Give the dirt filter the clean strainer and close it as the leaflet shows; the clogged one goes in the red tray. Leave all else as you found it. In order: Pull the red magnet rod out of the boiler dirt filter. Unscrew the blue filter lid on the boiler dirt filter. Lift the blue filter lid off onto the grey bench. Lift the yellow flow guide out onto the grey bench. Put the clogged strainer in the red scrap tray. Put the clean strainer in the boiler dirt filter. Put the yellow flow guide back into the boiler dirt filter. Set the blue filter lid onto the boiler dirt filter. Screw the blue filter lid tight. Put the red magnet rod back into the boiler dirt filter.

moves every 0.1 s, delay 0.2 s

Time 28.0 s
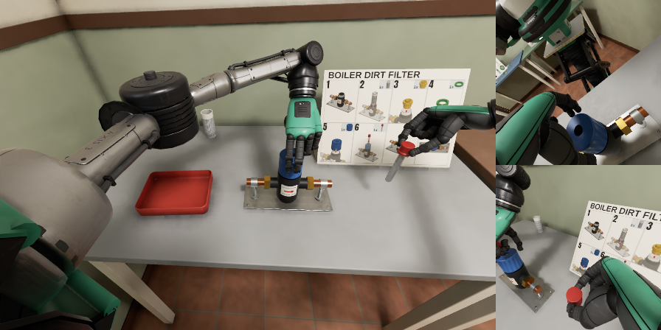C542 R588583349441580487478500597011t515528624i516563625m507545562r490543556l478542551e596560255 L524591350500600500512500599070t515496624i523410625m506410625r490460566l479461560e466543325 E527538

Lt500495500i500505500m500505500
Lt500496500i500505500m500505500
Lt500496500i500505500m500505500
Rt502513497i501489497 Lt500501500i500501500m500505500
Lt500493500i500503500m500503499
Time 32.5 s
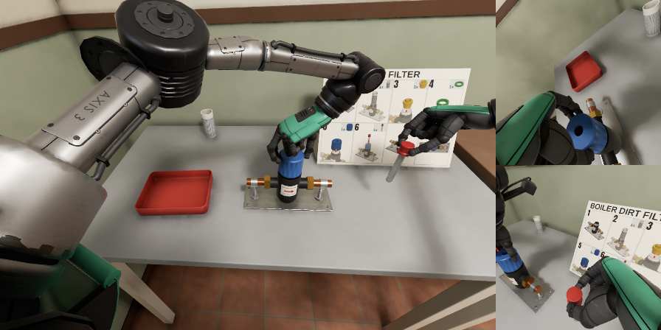C542 R588583349441580487478500597011t515529624i515564625m507545562r490543556l478542551e596560255 L523591351500600500600500505056t515489625i523418626m505418626r490457556l478458551e474522320 E527538

L500500499500508500500t500509499i500491499m501491499r500501502l500501501
L500499500500518500500i500490499m501490499r500502506l501502505
L500499500501531500500t500505500i500494500m501494500r500502504l500501504e489486500
L500499500501544500500i501500500m501500500r500501507l501501506
L499499499501552500500t501499500i500503500r500501505
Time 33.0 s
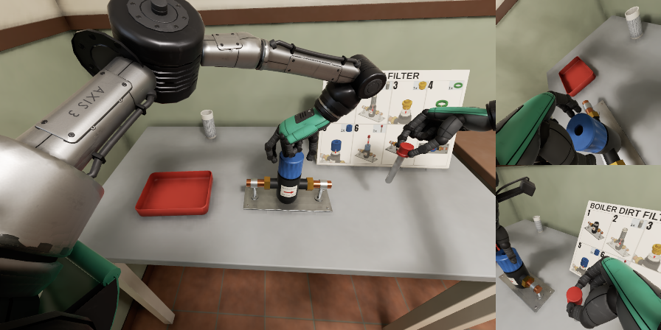C542 R588583349441580486478500597011t515529624i515564625m507545562r490543556l478542551e596560255 L524591351500600500598500479074t514498624i523408625m506409625r490459560l478460554e471519320 E527538

Rt500512497 L499499499500555500500r500501505l501501504
L499499500500555500500t500499500i500501500r500500502l500500502
L499499501501555500500r500500501
L500499500501555500500e452497499
L500500499501555499500e450500496
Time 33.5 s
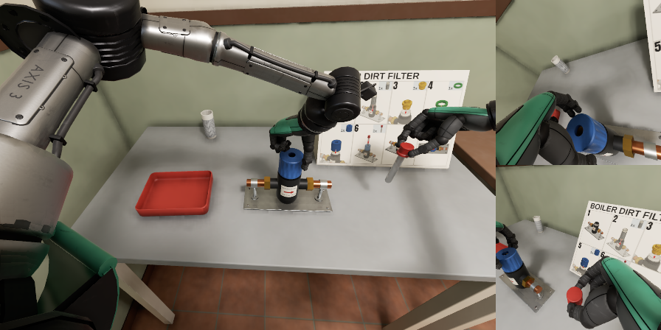C542 R588583349441580486478500597011t514529624i515564625m507545562r490543556l478542551e596560255 L524591351500600500535500407071t515496624i524410625m506410625r490460566l479461559e452513321 E527538

L499500500500554499500
L499499500500554499500
L499498501501551499500
L499499501500546499500
L499500502500541499500
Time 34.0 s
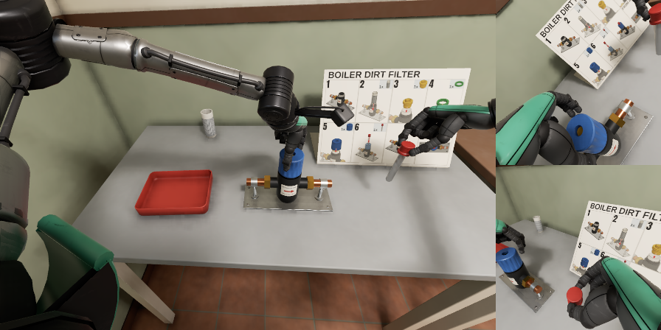C542 R588582349441580487478500597011t514529624i515564625m507545562r490543556l478542551e596560255 L524590350499600500441500419071t515496624i524411625m506410625r490460566l478461559e427517319 E527538

L500500502500539499500
L500499502500538499500e493522503
L499499502500538499500
L498500502499540500500
L499500501499542500500
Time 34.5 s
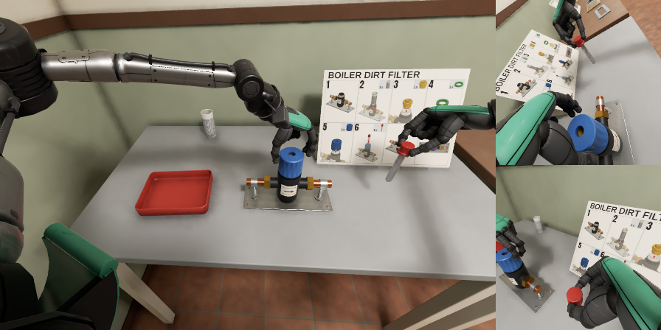C542 R588583349441580487478500597011t514529624i515564625m507545562r490543556l478542551e596560255 L524590350500600501402500480071t515496624i524411625m506410625r490460566l478461559e421526319 E527538

L501500500499546500500
L501500500500551500500
L501500499500554500500e546510512
Rt502512497 L501500499500555500500
L501500499500556500500
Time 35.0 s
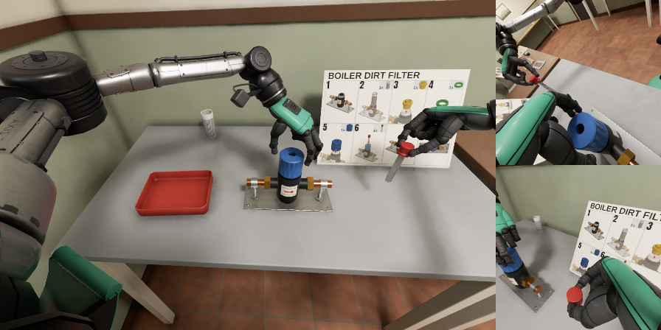C542 R588583349441580487478500597011t514529624i515564625m507545562r490543556l478542551e596560255 L524590351500600501422500563071t515496624i524411625m506410625r490460566l478461559e436535325 E527538

L500500498500556501500e561502501
L500499499500549501500
L500499499501539501500
L499499499501525501500
L499499500501511502500
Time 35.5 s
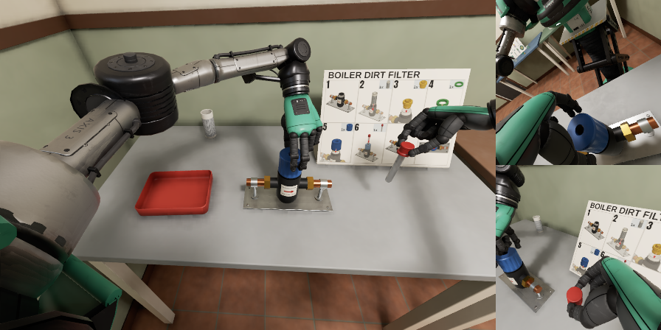C542 R588583349441580486478500597011t515529624i515564625m507545562r490543556l478542551e596560255 L524590350501600499502501600071t515496624i524411625m506410625r490460566l478461559e462537325 E527538

hold
hold
L500500500500500500500
hold
hold
Lt500495500i500505500m500505500
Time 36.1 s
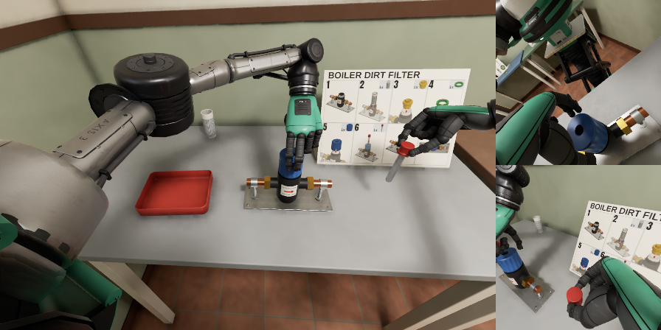C542 R588583349441580487478500597011t515529624i515564625m507545562r490543556l478542551e596560255 L524590351500600500512500599071t515496624i524411625m506410625r490460566l478461559e466537325 E527538

hold
Lt500495500i500505500m500505500
Lt500495500i500505500m500505500
Lt500496500i500505500m500505500
Lt500496500i500505500m500505500
Lt500501500i500499500m500499500
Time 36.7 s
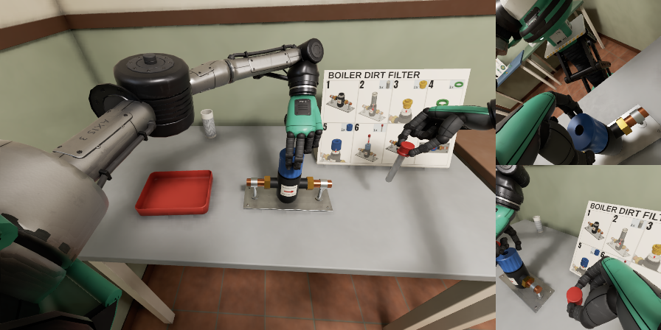C542 R588583349441580486478500597011t515529624i515564625m507545562r490543556l478542551e596560255 L524590351500600500512500599058t515490624i524417625m506417625r490460566l478461559e466537325 E527538

Lt500493500i499503500m500503500r500500499
Lt501484498i499507499m500507498r500500497l501500497
Lt501478497i499512499m500511498
L500500499500494500500r500500497
L500499499500483500500t501478497i499513499m500512498r500500497l501500498e484498503
L499499500500469500500l500500498
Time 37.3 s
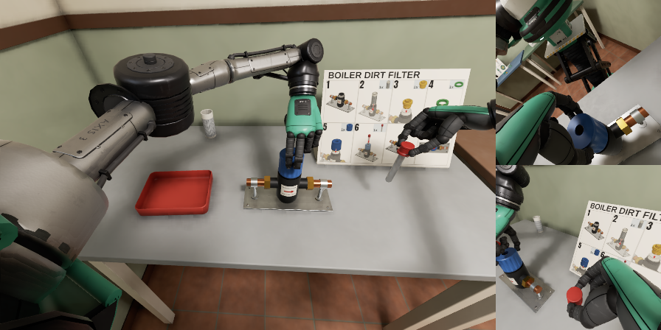C542 R588583349441580487478500597011t515529624i515564625m507545562r490543556l478542551e596560255 L524590351500600500508500600053t515487624i524419625m506419625r490460563l479461557e465537325 E527538

L499499501500456500500r500500497l500500498
Rt503513496 L499500501499447499500t502478496r500500497l500500498e444499502
L499500501499444499500
L499499501499444499500t503478496r500499498l500499498e443491492
L499499501500444499500
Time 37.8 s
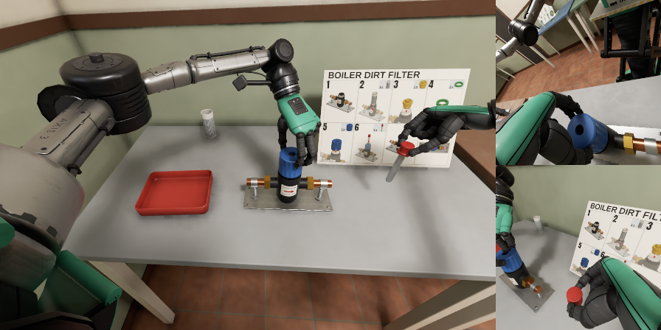C542 R588582349441580487478500597010t516529624i515564625m507545562r490543556l478542551e596560255 L524590351499600500435499576052t514486624i524419625m507419625r490460559l479460554e442536326 E527538

L499500501500447499500
L500499501500451499500r500499499l500499499e469484488
Rt500512497 L500499501500455499500e481477488
L500500501500458499500
L500500500499461499500t500478496r499499499l500499499
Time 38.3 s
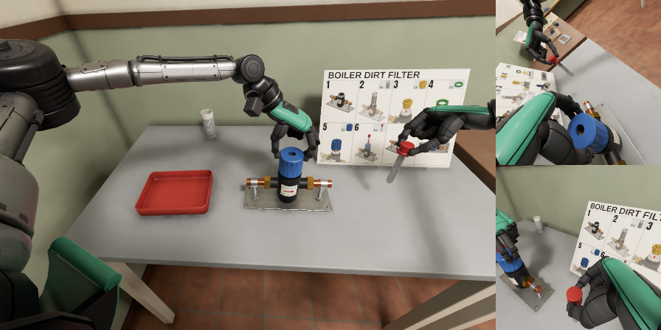C542 R588583349441580487478500597010t516529624i515564625m507545562r490543556l478542551e596560255 L524590351499600500400499493052t516487624i524419626m507419625r490459557l478459552e423528320 E527538

L500500500499461500500e499489497
L500500500499459500500e504502502
L500500501500457500500e509509506
L499500501500452500500
L499501501500448501500
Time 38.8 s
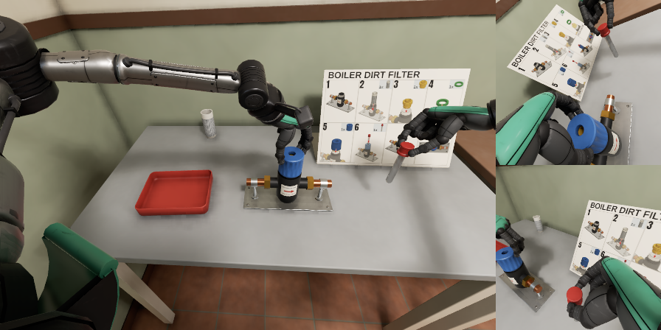C542 R588583349441580487478500597010t515529624i515564625m507545562r490543556l478542551e596560255 L524590350500600499431500428052t515487624i524420626m507420625r490458556l478458551e423525319 E527538

L500501501500445501500e544490510
L500501501500444501500
L500501500499444500500e552493505
L499501500499444500500t503476497i498510499r500499499e551495502
L499500500499444501500
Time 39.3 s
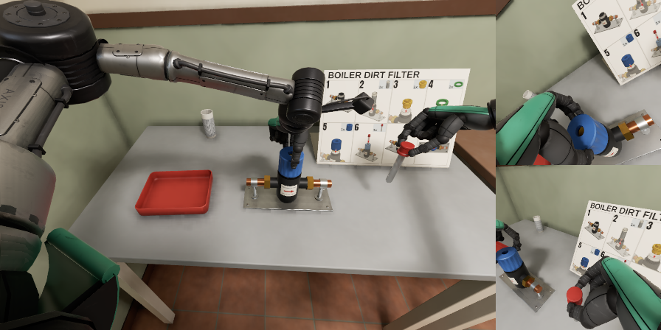C542 R588582349441580487478500597010t515529624i515564625m507545562r490543556l478542551e596560255 L523589351501600500522500403052t514488624i524421626m506420625r490458556l478458551e444521324 E527538

Re500497500 L500501500499444501500e547503497
L500501500499445501500e546497492
L500501500498445500500e541493489
L500500500499451500500e535496490
L500500500499461500500
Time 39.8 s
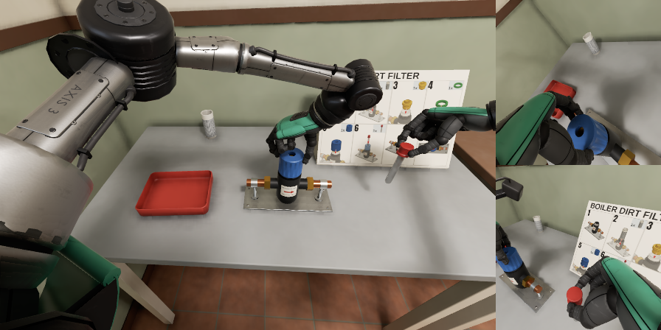C542 R588583349441580487478500597010t515529624i515564625m507545562r490543556l478542551e596560255 L523590351500600500594500467053t514488625i524421626m506420625r490457556l478458551e468520321 E527538

L500500500499476499500e513503497
L500501500499490499500t505477496i499511498
hold
hold
Li499510499m500510498
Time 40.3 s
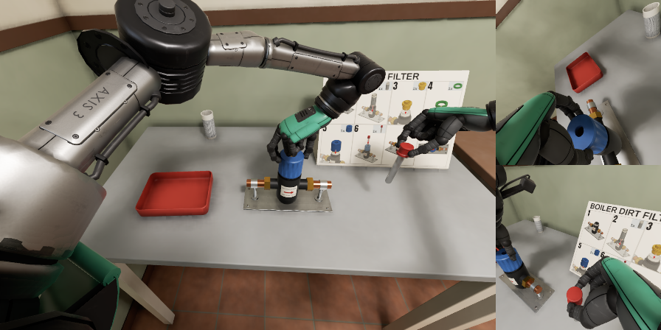C542 R588583349441580487478500597010t515529624i515564625m507545562r490543556l478542551e596560255 L523590351500600500600500505052t515488625i524420625m506420625r490457556l478458551e475521320 E527538

Lt502489499i499505500m500505499
Lt499500500i500501500m500501500
Lt500501500i500499500m500499500
Lt500502500i500499500m500499500
L500500500500501500500t500502500i500498500m500498500
L500500500500503500500t500503500i500497500m500497500
L500499500500511500500t500507500i500493500m500492500r500501502l500501501
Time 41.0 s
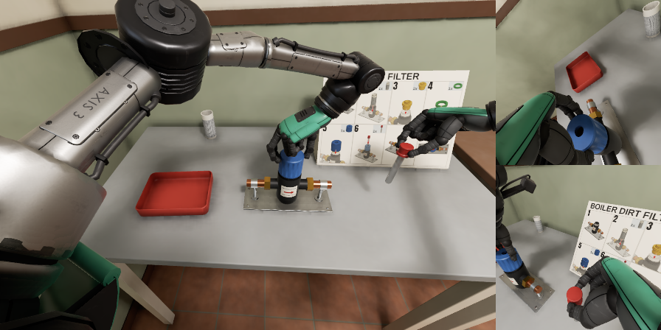C542 R588583349441580487478500597010t515529624i515564625m507545562r490543556l478542551e596560255 L523590351500600500600500505057t514490624i524418626m506418625r490457556l478458551e475521320 E527538

L500499499500522500500t501505500r500502506l501503503
L500499499500537500500m500496500r500501504l501502506
L500499499501549500500r500501507l501501504
L500499500501554500500l500500502e468480500
L499499500501555500500r500501505l500500502
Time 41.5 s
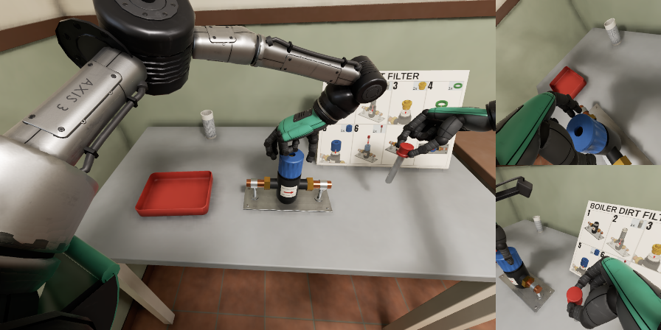C542 R588583349441580487478500597010t515529624i515564625m507545562r490543556l478542551e596560255 L524590351500600500589500454070t515496625i524411626m506411625r490459561l479460556e467516320 E527538

L499499499500555500500r500500502e458487500
L500498500500555500500
L500500499500555499500r500500501l500500502e451497498
L499501499500554499500e447510499
L499499500501554499500
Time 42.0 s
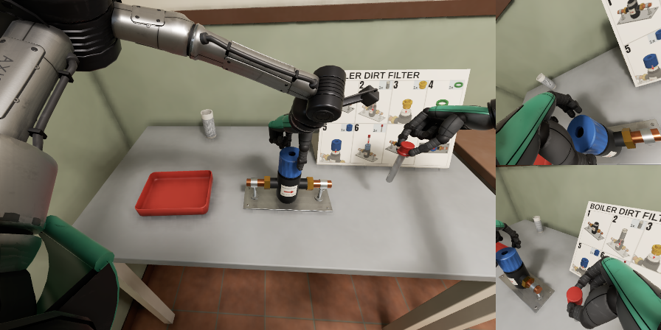C542 R588583349441580487478500597010t515529624i515564625m507545562r490543556l478542551e596560255 L524590351499600499508499400070t515496624i524411626m506411625r490459566l478460558e445510320 E527538

L499500501501554499500l501500501
L499500501500549499500
L499499501500543499500
L500499502500540499500
L500499502500539499500
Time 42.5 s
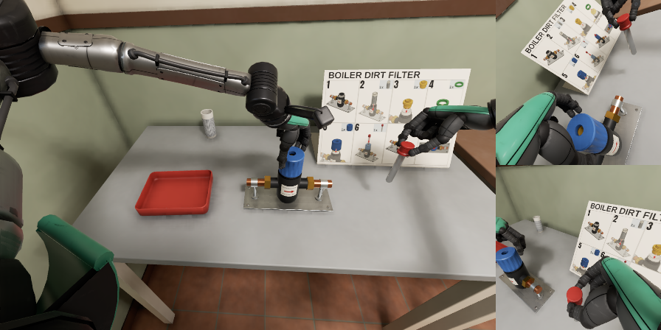C542 R588583349441580487478500597010t515529624i515564625m507545562r490543556l478542551e596560255 L524589350499600500420500440070t515496624i524411626m506411625r490460566l479460560e424518318 E527538

L500500502500538499500e493526504
L499500501499538499500
L499501501499541500500
L500500500500544500500
L501500499500548500500
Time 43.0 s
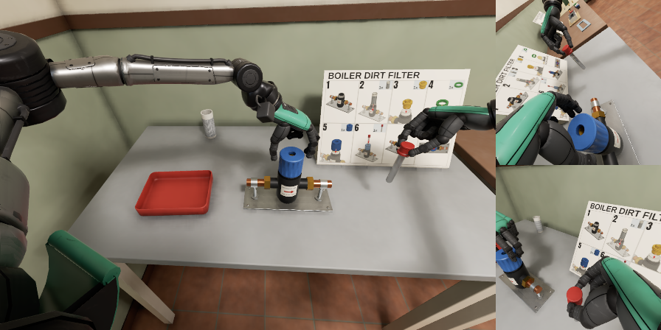C542 R588583349441580487478500597010t515529624i515564625m507545562r490543556l478542551e596560255 L524589351500600501400500501070t515496624i524411626m506411625r490460566l479460560e423530320 E527538

L501500500500552500500e541512513
L501500500500555500500
L501499499500556500500
L500500498500555501500e559504504
L500500498500554501500
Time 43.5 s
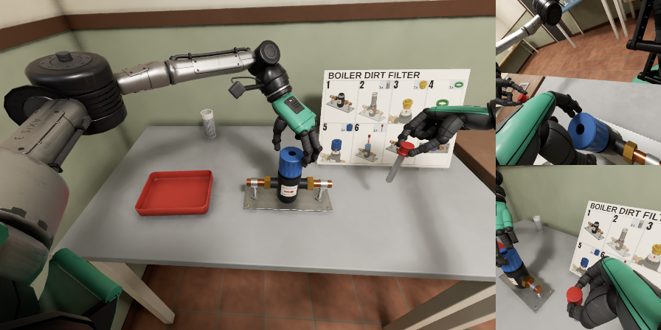C542 R588583349441580487478500597010t515529624i515564625m507545562r490543556l478542551e596560255 L524589351501600501443500582070t515496624i524411626m506411625r490460566l479460560e444536326 E527538

L500499499501546501500e550497496
L500499499501534502500
L500499499501519502500
L499500500500507501500
hold
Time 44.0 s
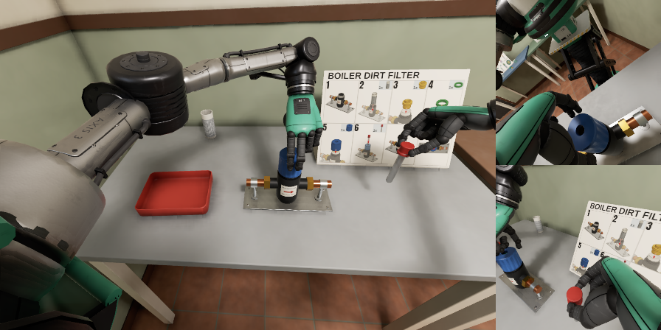C542 R588583349441580487478500597010t515529624i515564625m507545562r490543556l478542551e596560255 L524589350501600500511500599070t515496624i524411626m506411625r490460566l479460560e465536325 E527538

hold
Lt500498500i500502500m500502500
L501499499t500495500i500504500m500505500
Li500504500
Lt500496500i500505500m500505500
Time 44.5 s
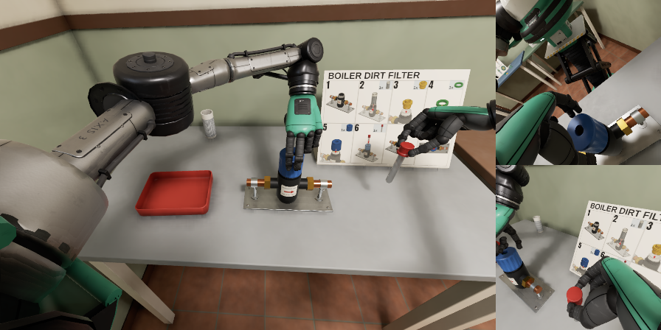C542 R588583349441580487478500597010t515529624i515564625m507545562r490543556l478542551e596560255 L524590351500600499512501599067t515494624i524413626m506413625r490460566l479460560e466536325 E527538

Lt500496500i500505500m500505500
Lt500496500i500505500m500505500
Lt500496500i500505500m500505500
Lt500498500i500501500m500501500
Lt500489499i499505499m500505499r500500498l500500498
Lt501481498i499508499m500508498r500500497
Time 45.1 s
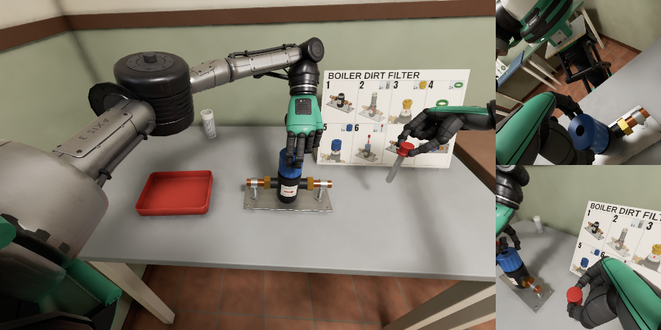C542 R588583349441580487478500597010t515529624i515564625m507545562r490543556l478542551e596560255 L524589350500600500512500599055t515489624i524419625m506419626r490460566l479460559e466536325 E527538

L499500500500499500500t501478497i499510499m500510498l501500497
L499500500500490500500t502477497i499512499m500512498r500500497
L500500500500477500500r500500497l501499498
L499500500500463500500m500512497l500500498e463498505
L499500501499452500500r500500497l500500498
L499500501499446500500
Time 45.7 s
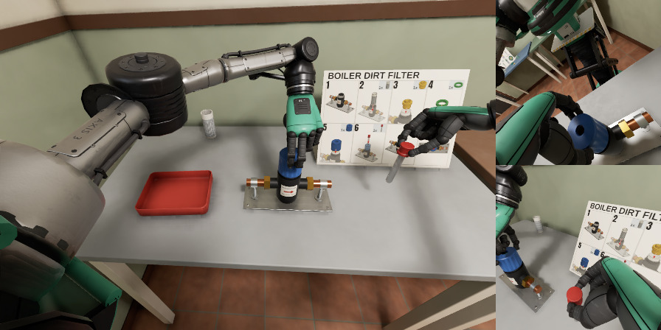C542 R588583349441580487478500597010t515529624i515564625m507545562r490543556l478542551e596560255 L524589351500600500489500599053t515488624i524420625m506420626r490460562l479460556e457536326 E527538

L499500501499444499500t502477496r500499497l500499498e440497495
L498500501500444499500
L498500501499445499500e452488488
L499500501499449499500i499512498r500499498l500499498
L499500500500453499500e472481488
